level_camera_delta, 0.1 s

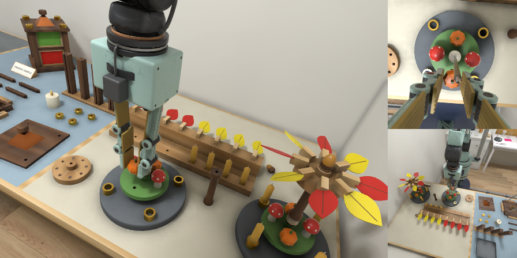R -66 371 385, 0 100 0, 88 0 -48, 32. Camera 512, 9 58 81, 99 -15 0

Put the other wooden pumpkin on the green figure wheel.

R499517499500500500489
